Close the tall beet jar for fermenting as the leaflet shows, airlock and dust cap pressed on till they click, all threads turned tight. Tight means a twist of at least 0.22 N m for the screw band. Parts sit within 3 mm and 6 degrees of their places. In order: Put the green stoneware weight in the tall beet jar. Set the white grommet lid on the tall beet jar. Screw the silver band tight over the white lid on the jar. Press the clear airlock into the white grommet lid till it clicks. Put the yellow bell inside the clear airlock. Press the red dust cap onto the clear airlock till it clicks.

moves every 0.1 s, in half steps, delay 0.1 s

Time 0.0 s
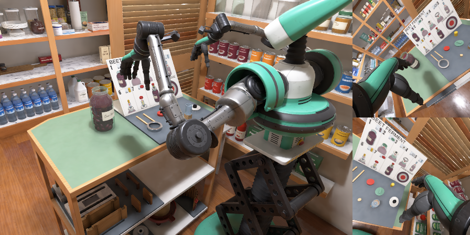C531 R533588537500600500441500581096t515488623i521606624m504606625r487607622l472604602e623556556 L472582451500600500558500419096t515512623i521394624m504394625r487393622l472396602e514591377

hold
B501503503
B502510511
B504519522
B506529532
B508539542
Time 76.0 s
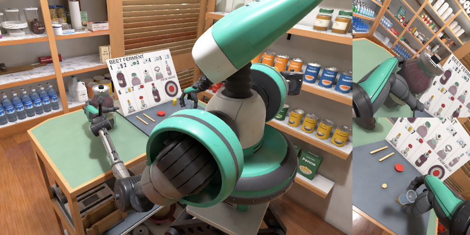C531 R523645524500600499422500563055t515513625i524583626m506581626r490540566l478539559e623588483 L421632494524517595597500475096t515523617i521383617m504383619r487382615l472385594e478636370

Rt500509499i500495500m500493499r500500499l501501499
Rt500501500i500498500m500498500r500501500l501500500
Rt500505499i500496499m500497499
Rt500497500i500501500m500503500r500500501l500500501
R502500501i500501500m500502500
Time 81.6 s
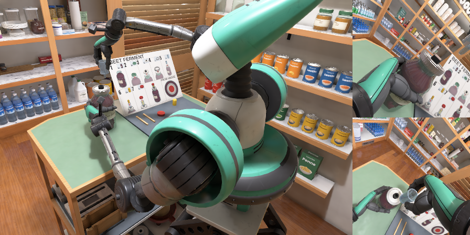C531 R424586494501600499422501563027t514524624i523567626m505563625r490543556l478542550e527552484 L421632493524517596597501476096t515509623i521392621m504393625r488393622l472397603e478636371

R475520496
R490512500t503527492i498484495m501488495
Rt503522494i499487496m501491496
hold
hold
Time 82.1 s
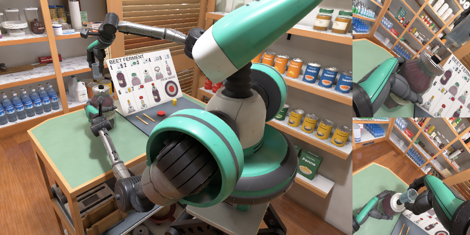C531 R420589493500600500423500563027t515523624i524567626m506563625r490543556l478542550e524554482 L421632493524518596597501476096t515509623i521392621m504393625r488393622l472397603e478636370

hold
hold
hold
R500500503
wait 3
R507512508
R511524511
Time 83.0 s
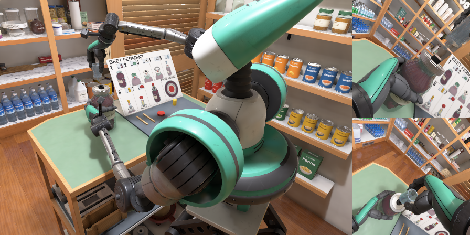C531 R420589494500600500422500563027t515523624i524567625m506563625r490543556l478542550e524554483 L421632493524517596597501476096t515509623i521392621m504393625r488393622l472397603e478636371

R510528510
R505524504
R502520501
R500518500 Lt499474503i500510503m500514502
R499522502
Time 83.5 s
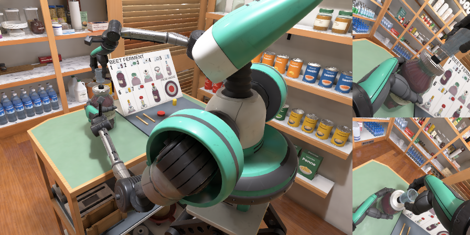C531 R422596495500600500423500563027t515523624i524567625m506563625r490543556l478542550e526557486 L421632493524518596597501476096t515509623i521392621m504393625r488393622l472397603e478636370

R500526500
R502530501
R500530503
R500528503
R500534503t504527492i498486496m499490496
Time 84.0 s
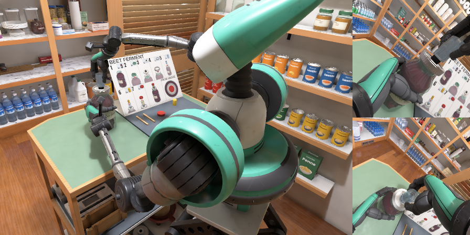C531 R422600495499600500423499563027t514522624i524566625m506563624r490543556l478542550e527559487 L421632493524517596597501476096t515509623i521391621m504392625r487393622l472397603e478636371

R500534503t505531490i497485495m499488495
R500528503t504534488i497484495m499487494
R500516503t504533489 Lm501515502r500508502l500501500
R500504503
R500496503
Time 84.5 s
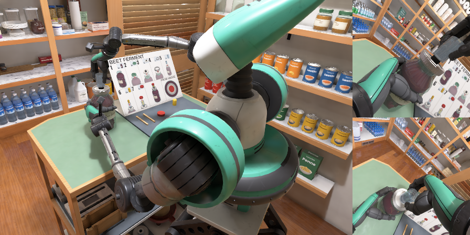C531 R422601495499600500422499563026t514523624i523566625m505562624r490543556l478542550e527559487 L421632493524517596597501476096t515509623i521391621m504393625r487393622l472397603e478636371

R500490503
R500490503
Rt504530490i498485495m501488495 Lm500514501l499499499
Rt504533489i498483495m500487495
hold
Rt502525493i498487497m500490496
R502496501t501509499i499496499m501497499
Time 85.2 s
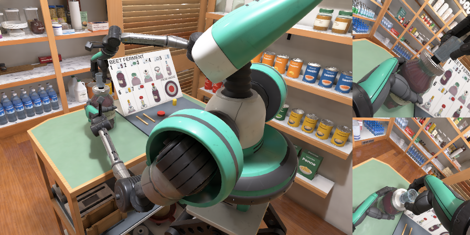C531 R422600495500600500422500563026t514523624i524566625m505562625r490543556l478542550e526558486 L421632494524518596597501476096t515510623i521392622m504393625r487394622l472398603e478636371

R502498501t500499500i500501500m501501500
Rt500499500m500502500
R502494501t500499499i500502499m500502499
R500472500t500499499i500503499m500503499
R503448500t500496499i500506500m500507500r500499501l500499501
R509426504t500492500i500511501m500514501r500499502l501497503
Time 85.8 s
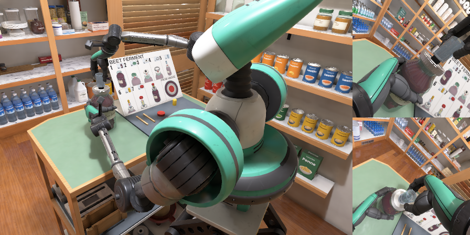C531 R422596496500600500423500563034t514519624i524569625m506566624r490543556l478542550e526556485 L421632493524518596597501476096t515510623i521392622m504393625r487394622l472398603e478636370

R520422513500502500500i500510500m500513500r500498506l500499504
R544446534500504500500t501496500m500509500r500499504l501498505
R570476553500506500500t501500500r500499503l500499505
R584498564500506500500i500501500r500498503e578496550
R587506567498506499500r500498503l500501503e582498545
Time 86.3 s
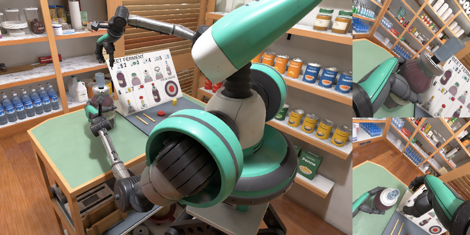C531 R430583502500600500424499565053t515512624i524580625m506580625r490541561l479539556e534552489 L421632493524517596597501476096t515510623i521392622m504393625r487394622l472398603e478636371

R584516564498506499500r500499503l501500502e580508541
R583520563498506499500e578516537
R581530562500506497500r500501501
R579534561501508498500r500501501
R578542560500508500500r500501501
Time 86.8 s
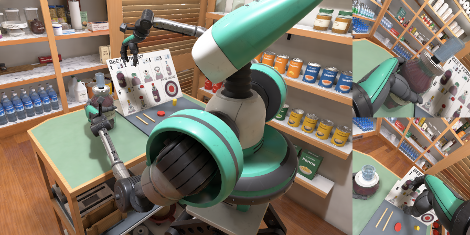C531 R455588520500600500429500570052t515513624i524580625m506580625r490539565l479539559e559556501 L421632493524518596597501476096t515510623i521392622m504393625r487394622l472398603e478636370

R576546558498508499500r500501501
R573550559498508499500
R570554556500508500500
R571556555500508500500
R571558555500508500500
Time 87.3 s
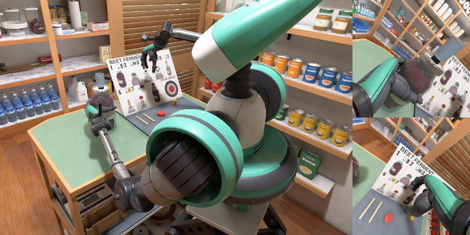C531 R473600534500600500434500575052t515513624i524580625m506580625r490540566l479539559e574563504 L421632493524518596597501476096t515510623i521392622m504393625r487394622l472398603e478636370

R570560553500506500500
R568562552500506497500
R567564551500506497500
R565568550500506500500
R560574546500506500500
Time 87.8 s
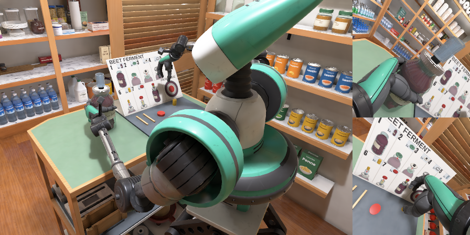C531 R493618549500600500439500579052t515513624i524580625m506580625r490540566l479539559e591573503 L421632493524518596597501476096t515510623i521392622m504393625r487394622l472398603e478636370

R556578543500506500500
R544576534
R533572526
R521560516
R511548509
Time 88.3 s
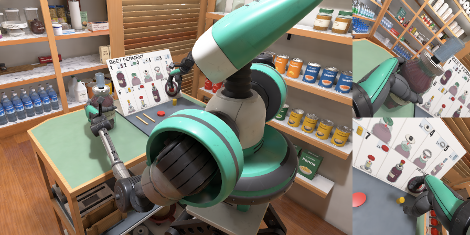C531 R505638558501600500441500581052t515513624i524580625m506580625r490540566l479539559e596578501 L421632493524518596597501476096t515510623i521392622m504393625r487394622l472398603e478636370

R503526502
hold
hold
hold
hold
R496518505t500505500i500495500m500496500 Lt500475503i500509503m500515502
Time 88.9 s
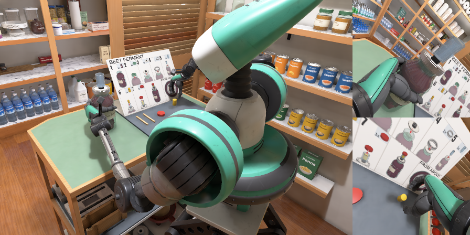C531 R506642559500600500441500581052t515513624i524580625m506580625r490540566l479539559e595578501 L421632493524517596597501476096t515510623i521392622m504393625r487394622l472398603e478636370

R492538507e482498507
R494544505t500505500i500495500m500496500e480496507
R498532503t500504500i500495500m500496500
R502518501t500504500i500495500m500496500
Rm500496500
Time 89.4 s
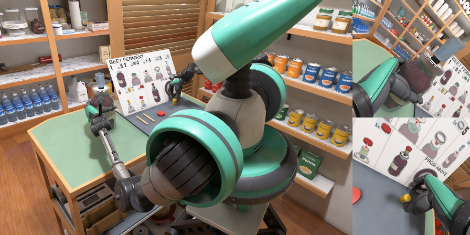C531 R505651560500600500441500581041t515519624i524574625m506574625r490540566l479539559e592578502 L421632493524517596597501476096t515509623i521392622m504393626r487394622l472398603e478636370

R500500500i500499500m500499500
Rt500510498i499496499m500496499r500500498l500501499
Rt499503500i500497500m500497500r500500501l500500501
Rt500503500i500496500m500496500r500500501l500500501
Rt500501501m500497501l500500501
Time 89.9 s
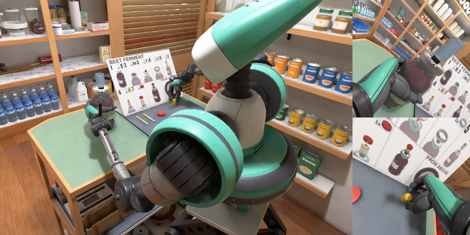C531 R505651560500600500441500581028t515526624i524568625m506569624r490540565l479539559e592578502 L421632493524517596597501476096t515509623i521392622m504393626r487394622l472397603e478636370

Ri500497501m500496501
Rt500503500i500496500m500496500
Rt500504500i500496500m500495500
Rt500504500i500494500m500495500
Rt500504500m500495500
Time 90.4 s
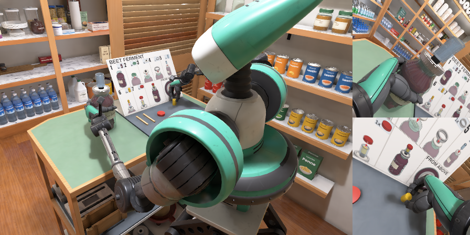C531 R505651560500600500441500581020t515528624i524564625m506563625r490540566l479539560e592578502 L421632493524517596597501476096t515509623i521392622m504393626r487394622l472397603e478636370

Rt500499500i500501500m500495500
Rm500495500
Rt500504499i499496499m500499499
Rt500510498i499493499m500499499r500500498l500500498
R500496500r500500497l501500497
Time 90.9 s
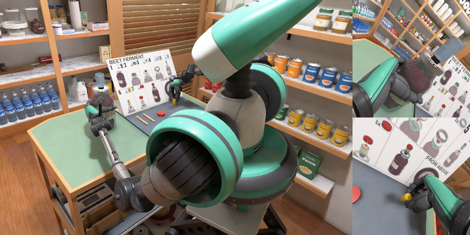C531 R505651560500600500441500581017t515528624i524562626m506559625r490540566l479539560e592578502 L421632493524517596597501476096t515509623i521392622m504393626r487394622l472397603e478636370

R500476500m500498499
R500452500t502509498i499494498m500497498r500500497l501501497
R497426498r500500497
R494408495m500497499l500500498
R489398491500496500500i499494498r500500497l500500498
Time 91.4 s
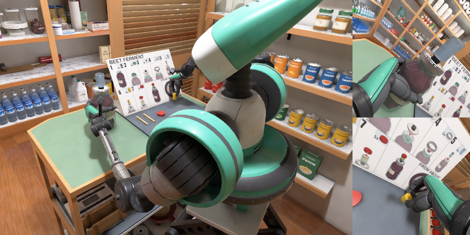C531 R504636560500600500441500581016t515529624i524562626m506559624r490540561l479540555e595577502 L421632493524517596597501476096t515509623i521392622m504393626r487394622l472397603e478636370

R484394488t502511497i499493498l500500498
R476394482500494500500t502512497m500497499r500500497l500501498
R468396476498494499500i499492498l500501498
R459402468498494499500t502512497m500496498r500501498l500501498
R452408461500494500500t501508498i499493498m500498499e464466505
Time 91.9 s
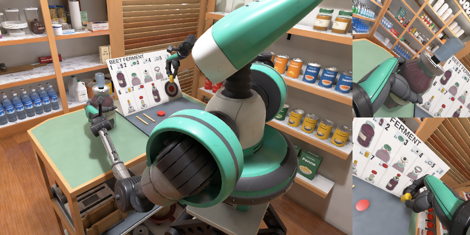C531 R497609554500600500437500578016t515530624i525562626m506559625r491540558l479541552e591572502 L421632493524517596597501476096t515509623i521391622m504393626r487394622l472397603e478636370

R446416456500492500500l500501499e459462504
R439424451500492500500t502508498r499501499
R431436445500492500500
R425444440500492500500
R422454438500492500500
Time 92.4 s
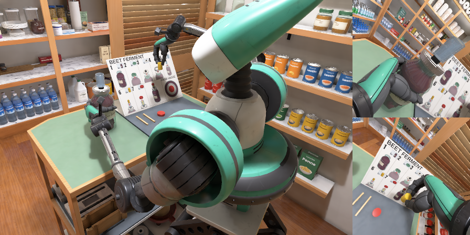C531 R482591542500600500432499574016t515529624i525562626m507559625r490542557l478542551e581564503 L421632493524517596597501476096t515509623i521391622m504393626r487394622l472397603e478636370

R419464435500492500500
R415474433500494500500e429468488
R415480433500494500500e427470484
R415482433500492500500e427474480
R414484432499492502500e427474474
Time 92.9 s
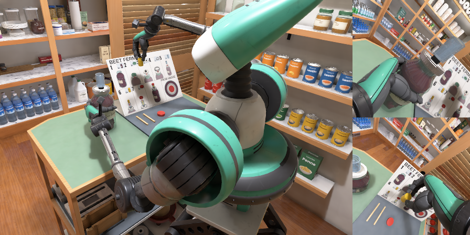C531 R457582523501600500427500568016t515529624i525562626m507559625r490542557l478542551e558554500 L421632493524517596597501476096t515509623i521391622m504393626r487394622l472397603e478636370

R414484432500494503500e425478470
R417482431502494501500
R417484431500494500500
R415486433
R420490436500496503500t502510498i498492498r500501499 Lt500476503i500509502r501508502l499500500
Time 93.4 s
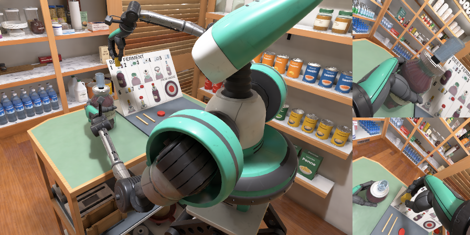C531 R434578504501600500424501565016t515529624i525562626m507559625r490542557l478542551e536550490 L421632493524517596597501476096t515509623i521391622m504393626r487394622l472397603e478636370

R430496444t502511497
R450512460502498501500t502512497i498491497m499497499
R469522474
R487516490r500501500
hold
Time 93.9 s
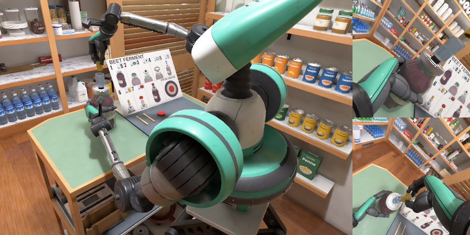C531 R422581494500600500422500563015t515530624i524562626m506558625r490543556l478542551e525551482 L421632493524518596597501476096t515509623i521392621m504393626r488394622l472398603e478636370

hold
hold
hold
R497512500
R497524500
R497528500
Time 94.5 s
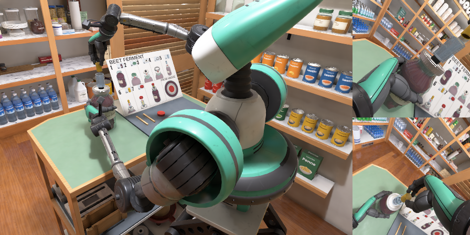C531 R422583495500600501422500563015t515530624i524562626m506558625r490543556l478542551e525552482 L421632493524518596597501476096t515509623i521392621m504393626r488394622l472398603e478636370

R499522502
R502520501
R502518501
R500518500
R500516500i498490497m501499500
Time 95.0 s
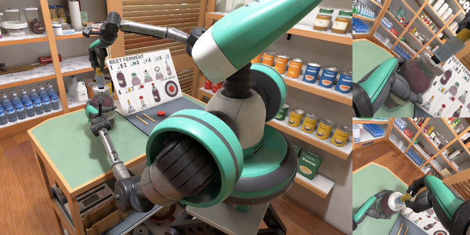C531 R421588495500600501423500563015t515530624i524562626m506558625r490543556l478542551e525553483 L421632493524518596597501476096t515509623i521392621m504393626r488394622l472398603e478636370

R502510501
hold
hold
hold
R500498500t501506499i499495499
Rt500501500i500499500m499500500
